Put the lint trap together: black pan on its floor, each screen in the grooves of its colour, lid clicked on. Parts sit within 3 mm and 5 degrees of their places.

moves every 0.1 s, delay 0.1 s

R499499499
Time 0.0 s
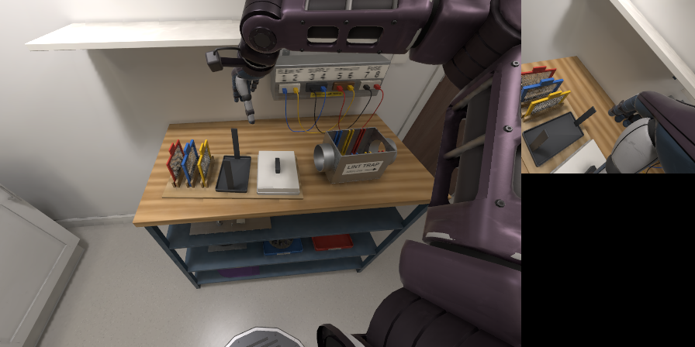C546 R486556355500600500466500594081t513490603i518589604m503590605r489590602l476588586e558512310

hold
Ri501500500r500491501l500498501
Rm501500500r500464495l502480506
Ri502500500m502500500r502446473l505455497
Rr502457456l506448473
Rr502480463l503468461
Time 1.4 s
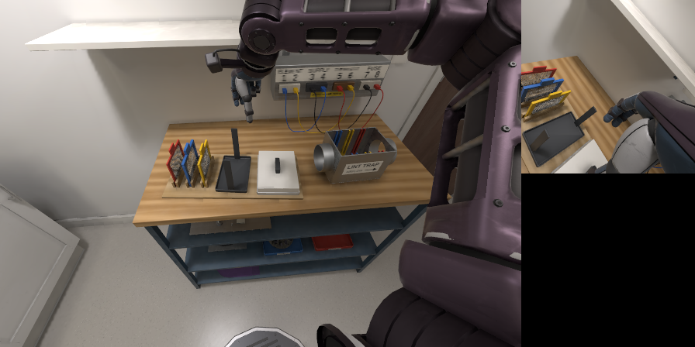C546 R486557355500600500466500594059t513503605i520573605m505576605r491533555l482533550e558512310

Rt500513500i500489500m500488500
Rt500504500i500495500
Rt500503500i500496500m500495500
Rt500503500i500498500m500496500
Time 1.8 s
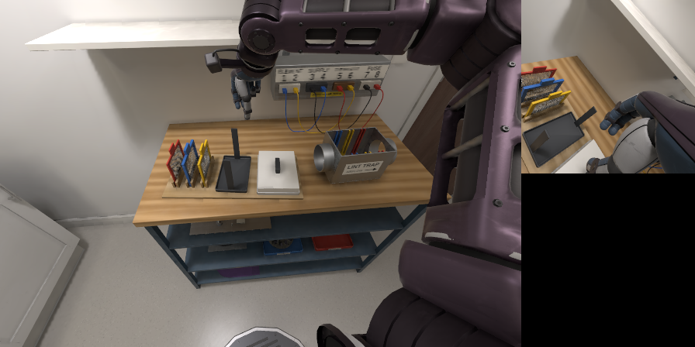C546 R486557355500600500466500594034t513516605i520561605m505564605r491533555l482533550e558512310

R498499498t500504499i500497499m500498499l500500499
Rt501515497i499492499m500492498r500501498l500500498
R499499498t500505499i500498499m500497499r500501500l500500499
Rt501510498i500496499m500494499r500501498l500500499
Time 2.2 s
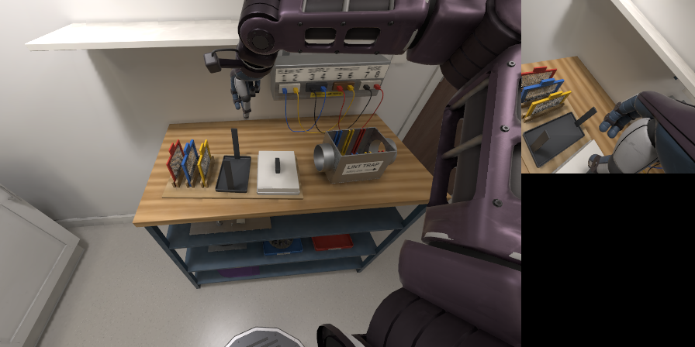C546 R486556355500600500466500594025t513521604i520557605m505559604r491533555l482533549e558512310

Rt499493502i501505501m500503502r500500501l500500501
Rm500504501 B500501499
B500506496
Rt500497500 B499514491
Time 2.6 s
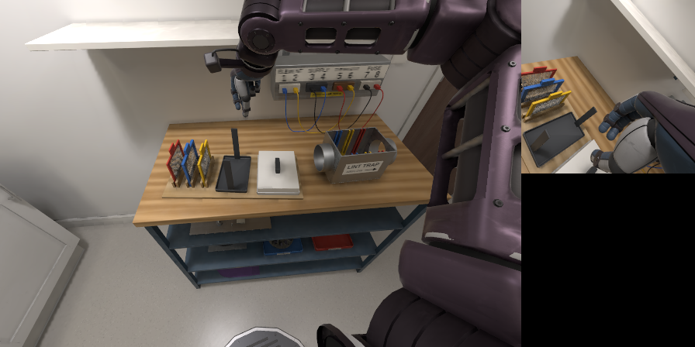C546 R486556355500600500466500594024t513522604i520558605m505558605r492534555l482533550e558512310

B499524485
B499534478
B500543472
B500551468
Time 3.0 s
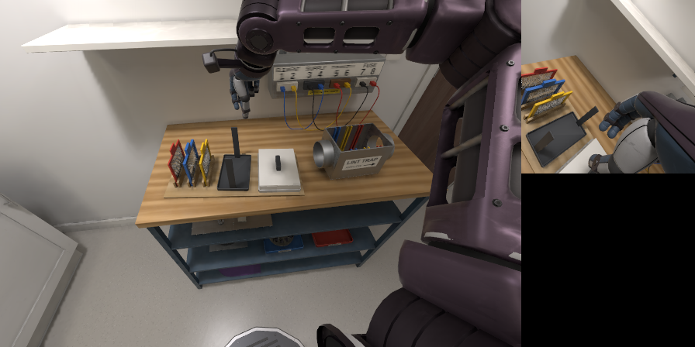C546 R485556355500600500466500594028t512519604i520560605m505560605r492534555l482533550e555512308

B499558463
B499563460
B500567457
B500570455
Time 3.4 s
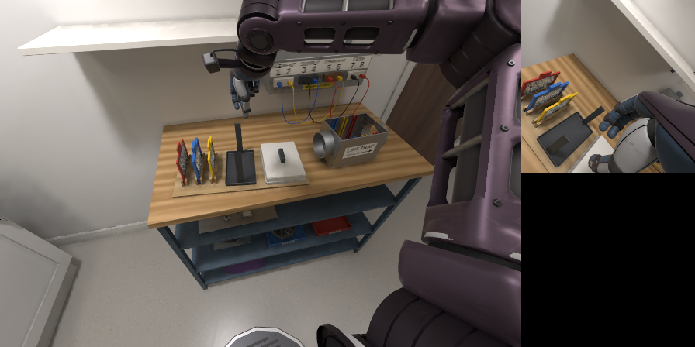C546 R485556355500600500466500594028t512519604i520560605m505560605r492534555l482533550e555512308

B500570455
B500570456
B500569456
B500566458
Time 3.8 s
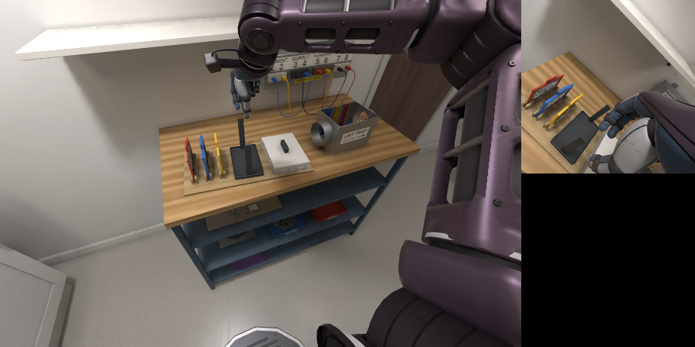C546 R486556355500600500466500594028t512519604i520560605m505560605r492534555l482533550e558512310

B500560461
B499554465
B499547469
B499540475
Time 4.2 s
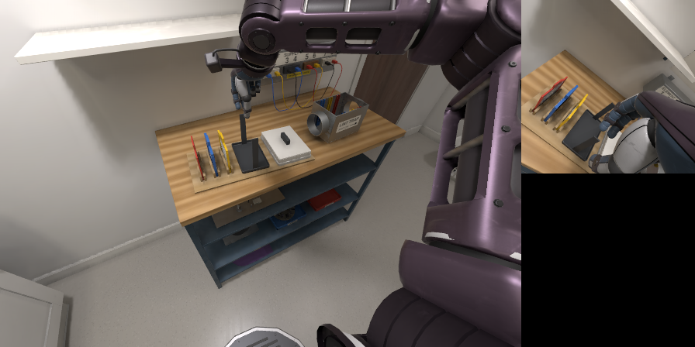C546 R486556355500600500466500594028t512519604i520560605m505560605r492534555l482533550e559512310

R500500499 B500530481
B500521487
B500511493
hold
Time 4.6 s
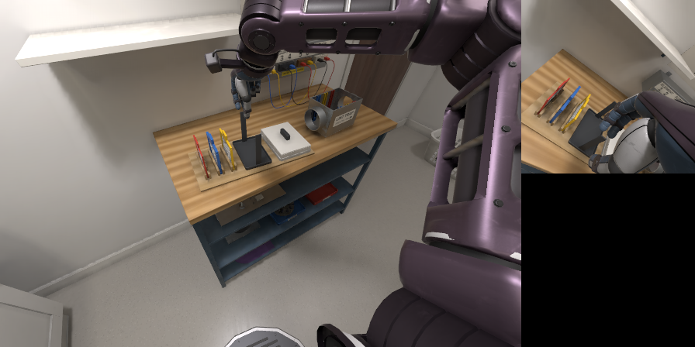C546 R486556355500600500466500594028t512519604i520560605m505560605r492534555l482533550e559512310

hold
hold
hold
hold
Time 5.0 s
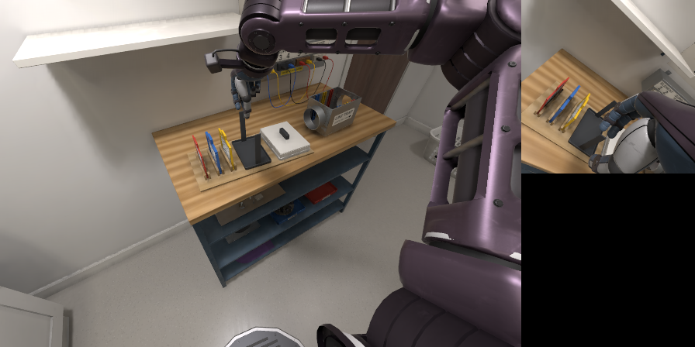C546 R486557355500600500466500594028t512519604i520560605m505560605r492534555l482533550e558512310

hold
R499501503502500500500
R499505511505499499500e500510506
R498510522509498498500e498519512
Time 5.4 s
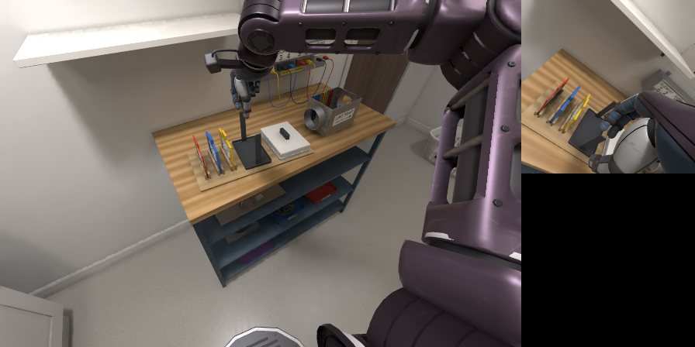C546 R486557356500600502466499594028t512519604i520560605m505560605r492534555l482533550e558514311

R498515532513498497500e497528516
R499519539516499497500e497534517
R502522542518499497500e498539516
R506523543519500496500e501544514
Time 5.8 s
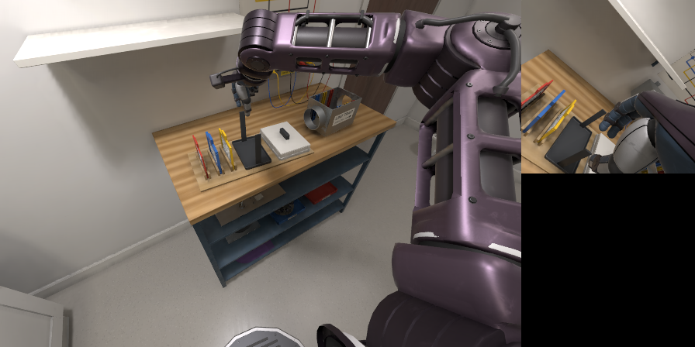C546 R486564371504598520464483592028t512519604i520560605m505560605r492534555l482533550e556527318

R511523540519502495500e500545512
R513521534518503495500e502542508
R513518527515503495500e503534504
R512513518512503496500e502525502
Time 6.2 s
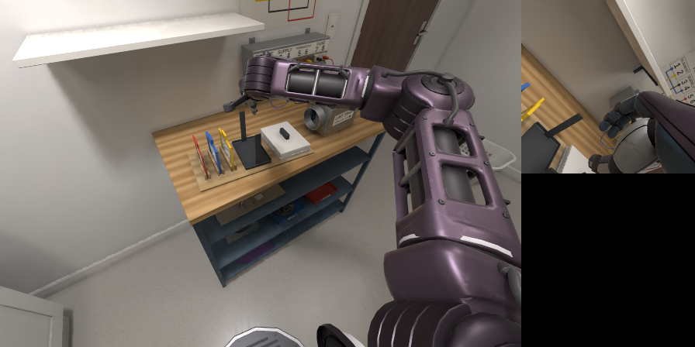C546 R491573387512590543464464586028t512519604i520560605m505560605r492534555l482533550e556543321

R508508510507502497500e501516501
hold
hold
R499499498501500500500
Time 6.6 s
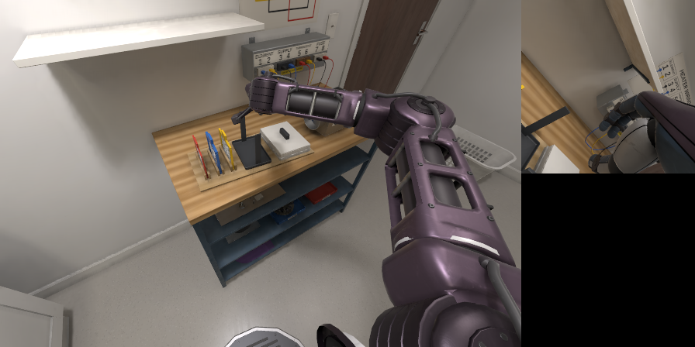C546 R494576392516585549464458584028t512519604i520560605m505560605r492534555l482533550e557547321

hold
R499501499
R499509498
R499517498
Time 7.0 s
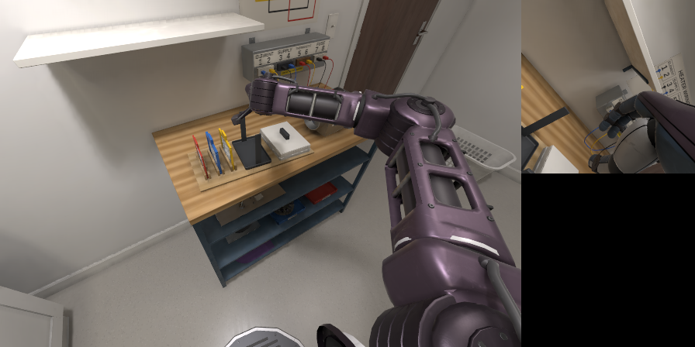C546 R494576392516585550464458583028t512519604i520560605m505560605r492534555l482533550e557548321

R499525498
R498528498500501500500
R498526497
R498520497
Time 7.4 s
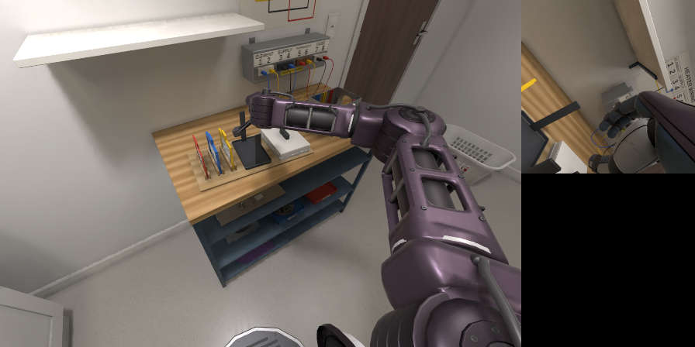C546 R493587391516585550465458584028t512519604i520560605m505560605r492534555l482533550e556554322

R499511498
hold
hold
hold
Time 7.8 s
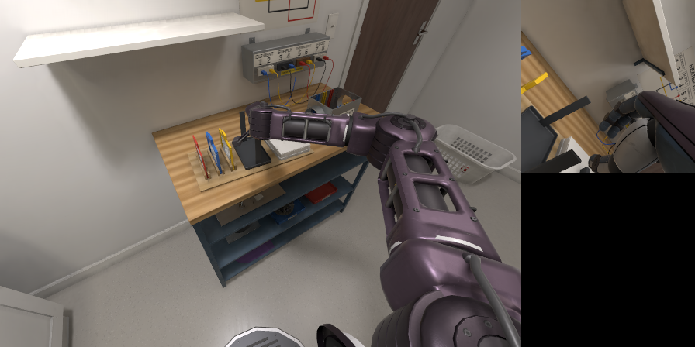C546 R493591391516585550465458584028t512519604i520560605m505560605r492534555l482533550e556555322

R500508499t500505500i500495500m500495500
R500516499
R500522500t500502500i500498500m500498500e498509500
R499522499t500505499i499497499m500498499e498507500
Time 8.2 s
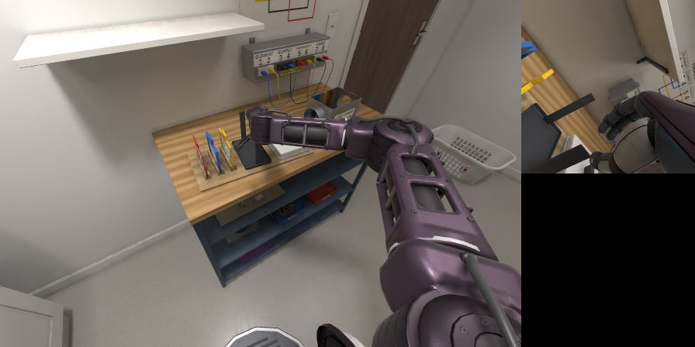C546 R493597391516585550465458584020t513523604i520556606m505556605r492534555l482533550e555558322

R499517499t500499500i500499500m500501500
R499512498t500505499i499496499m500497499
R499506498t501510497i499494498m500495498r500500498l501500498
Rt501514496i499493498m500493498
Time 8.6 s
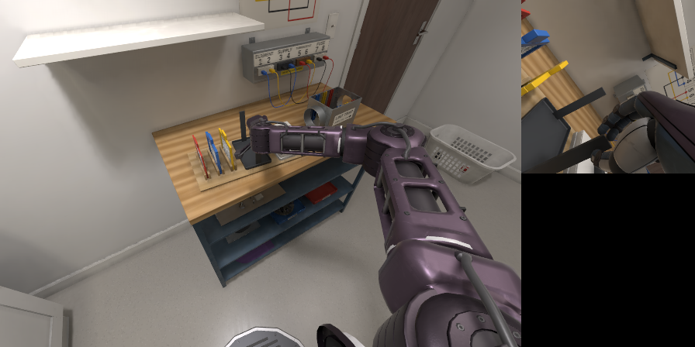C546 R493602391516585550465458584012t513528603i519552604m505553604r492534555l482533550e555560322

R500499499t500496501i501503501m500501501r500500501l500500501
Rm500504502l500500501
Rt499489503
R499499499t500496501
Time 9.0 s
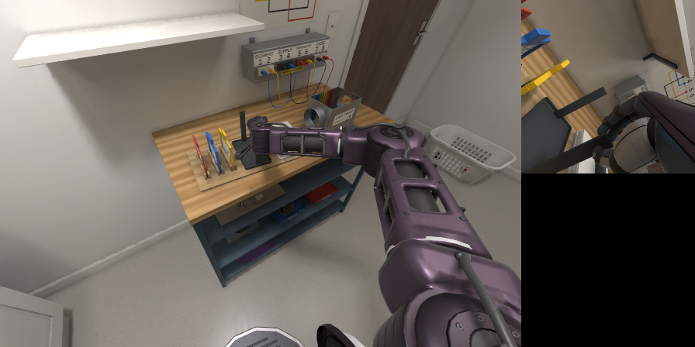C546 R493602391516585550465458584017t513525604i520554605m505555605r492534556l482533550e555560322

Rt500506500i498493498m499493497
hold
Rt501508500i498493498m499493497
Rt501508499i499493497m499493497
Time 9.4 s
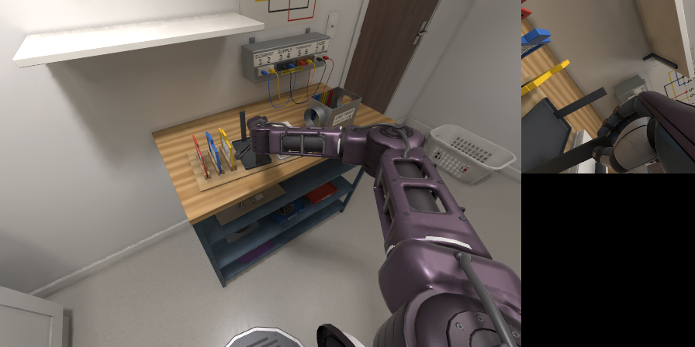C546 R493602391516585550465458584006t513530604i518548603m504549602r492534556l482533550e555560322

Rt501509499i499493498m499494497
Rt501511497i499494497m500493496
Rt501513496i500493497
Rt502515495
Rt502515495
Rt502516494
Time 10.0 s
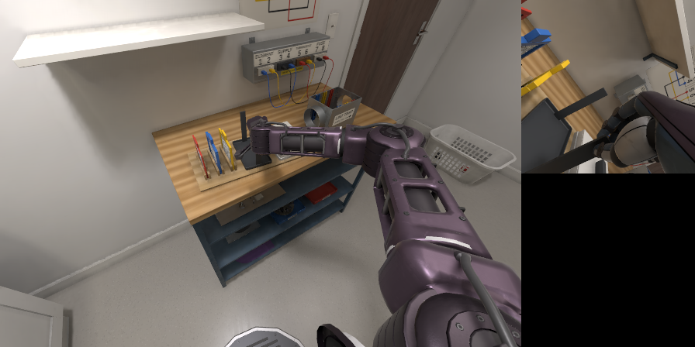C546 R493602391516585549465458584002t513532605i519545603m503548602r492534556l482533550e555560322

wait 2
R499488499
R499476499
R500466498
R500461498501500500500
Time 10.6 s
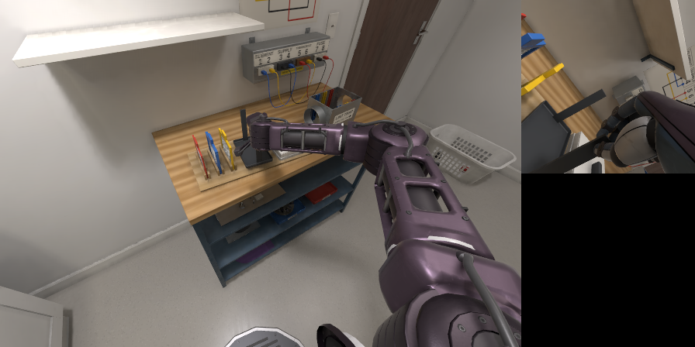C546 R493597391516585549465458584002t513532605i519545603m503548602r492534556l482533550e556557321

R500453498e504477500
R500447497501498500500
R501447493501493499500
R503452489501488499500
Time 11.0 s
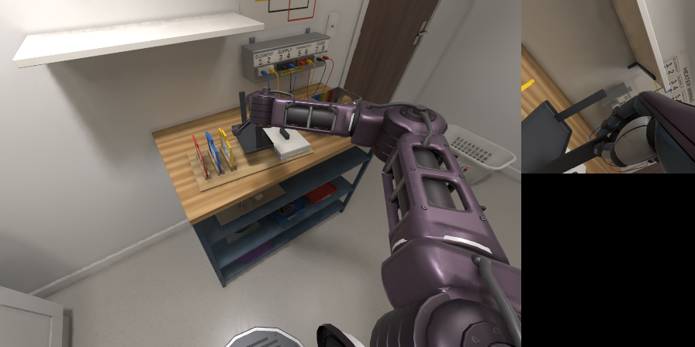C546 R493577391515585551463457583002t513532605i519545603m503548602r492534556l482533550e559547321

R505463486502484498500
R505473485502482498500e527487486
R505482485502481498500
R505487485501481498500
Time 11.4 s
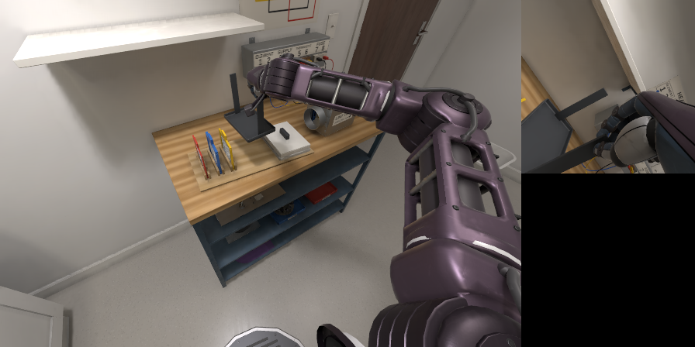C546 R495563386505583555444457571002t513532605i519545603m503548602r492534556l482533550e568542316

R505490484501481498500
R505492484502481498500
R505493484502481498500
R506494485502481498500
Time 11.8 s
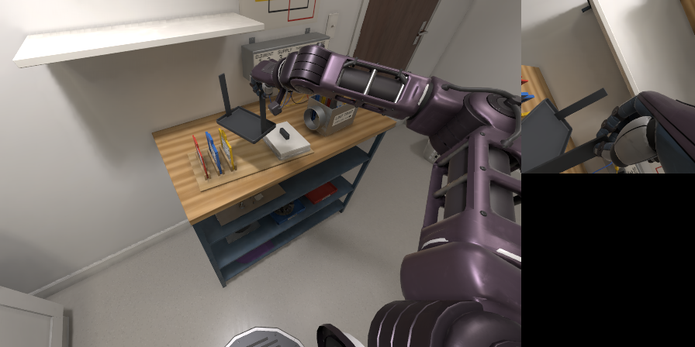C546 R497560380493582556425458552002t513532605i519545603m503548602r492534556l482533550e576541310

R506496485501481498500
R505497486501481498500
R505498486501481498500
R505498486502481498500
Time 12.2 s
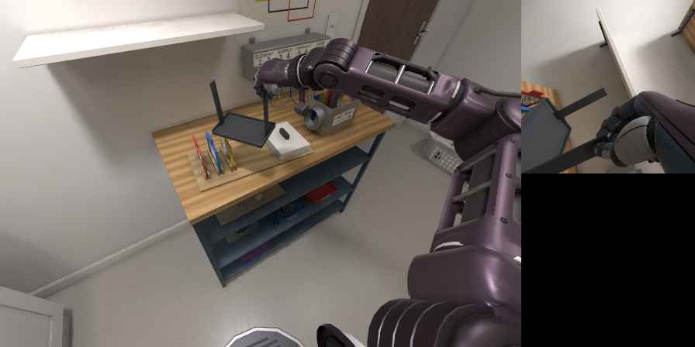C546 R499558374480582554413460529002t513532605i519545603m503548602r492534556l482533550e582542306

R505499485502481498500
R504499485502481498500
R504499485501481498500
R504499486501481498500
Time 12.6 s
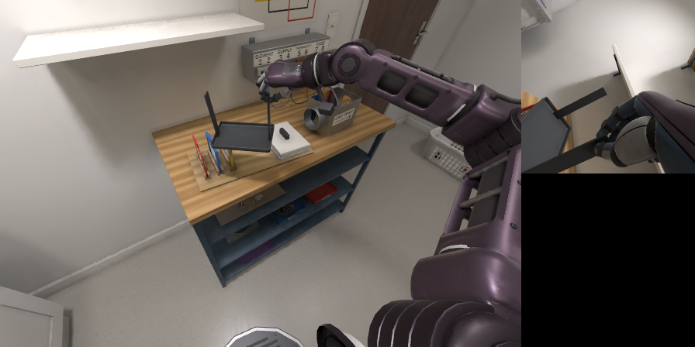C546 R501558369470581550408462507002t513532605i519545603m503548602r492534556l482533550e584544304

R504500485501481498500
R504500486502481498500e500502500
R504499488502484499500
R503498490501488499500
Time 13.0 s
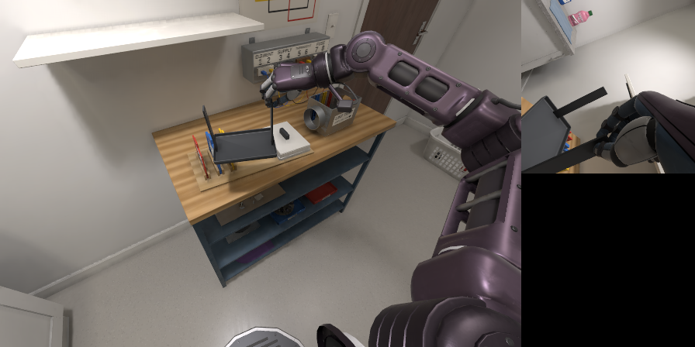C546 R503558363459581541409465478002t513533605i519545603m503548602r492534556l482533550e584545304

R501499494500493499500
hold
hold
hold
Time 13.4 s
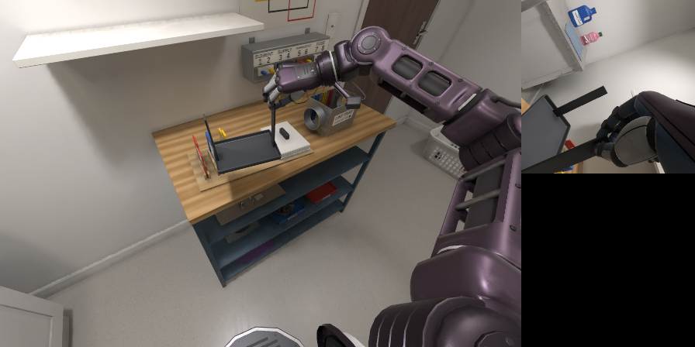C546 R503558361456581538411466470002t513533605i519545603m503548602r492534556l482533550e584546305

hold
B500498501
B501493502
B502488503
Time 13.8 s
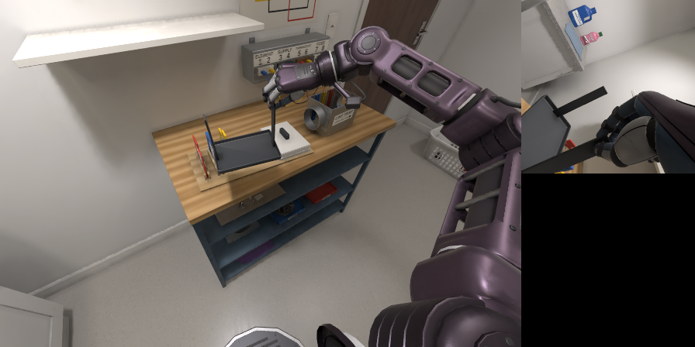C546 R504557361456582538411466470002t513533605i519545603m503548602r492534556l482533550e584546305

R501500500500500501500 B504483504
B505479505
B505474507
B506470508
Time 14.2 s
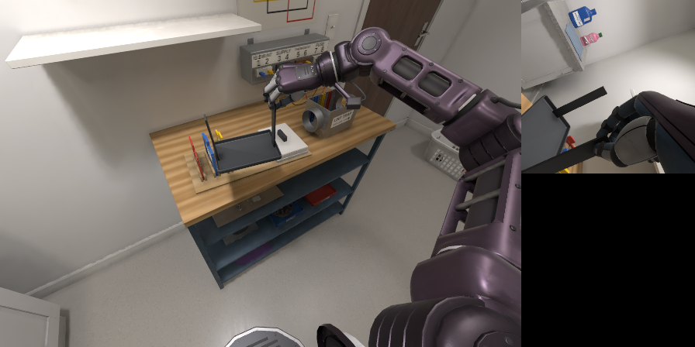C546 R504558361456581538411466470002t513533605i519545603m503548602r492534556l482533550e584546305

B507465509
B508461510
B508457511
B509454512
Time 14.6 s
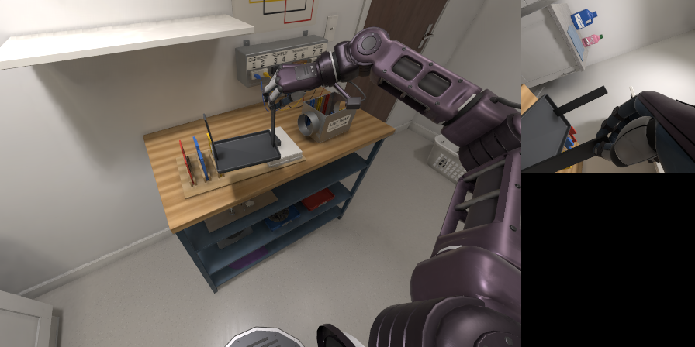C546 R504558361456581538411466470002t513533605i519545603m503548602r492534556l482533550e584546305

B510451513
B511448514
B511444515
B512442515
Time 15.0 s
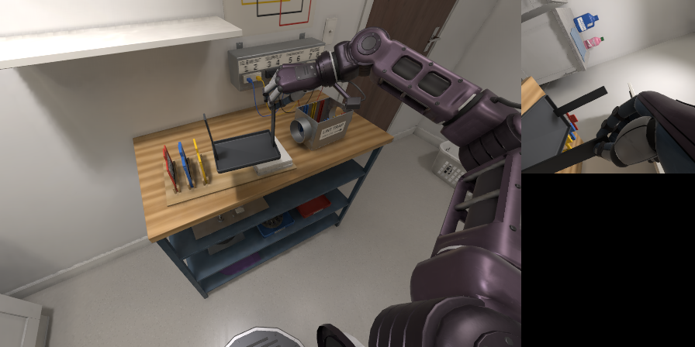C546 R504558361456581538411466470002t513533605i519545603m503548602r492534556l482533550e586546307

B512440515
B512440516
B513437517
B514436517
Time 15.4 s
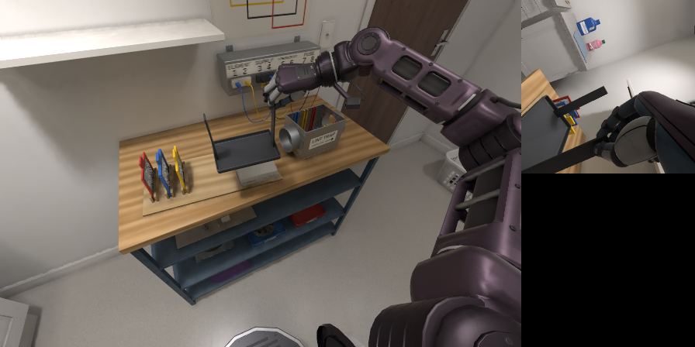C546 R503558361456581538411466470002t513533605i519545603m503548602r492534556l482533550e586546307

B513436516
B513436517
B513436517
B513436517
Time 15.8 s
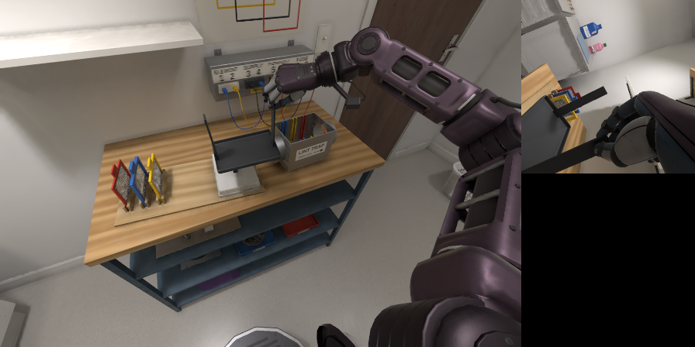C546 R503558361456581538411465470002t513533605i519545603m503548602r492534556l482533550e586546307

B513437516
B513438516
B513440516
B512442515
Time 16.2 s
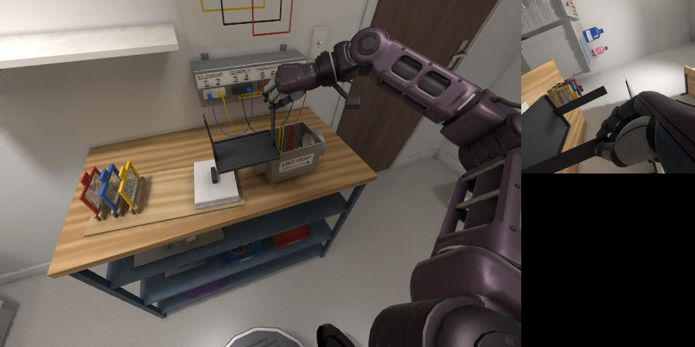C546 R503558361456581538411466470002t513533605i519545603m503548602r492534556l482533550e583546305

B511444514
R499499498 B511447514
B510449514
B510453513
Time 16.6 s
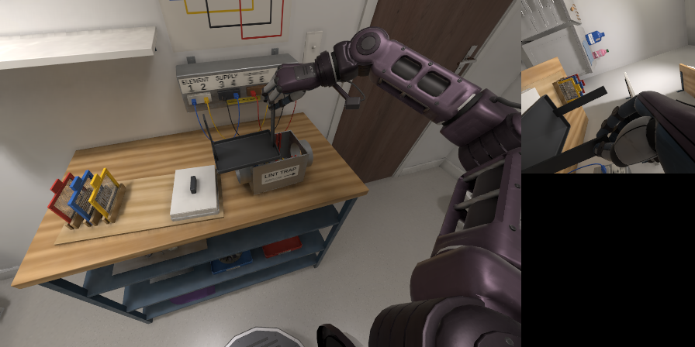C546 R503558361456581538411466470002t513533605i519545603m503548602r492534556l482533550e585546307

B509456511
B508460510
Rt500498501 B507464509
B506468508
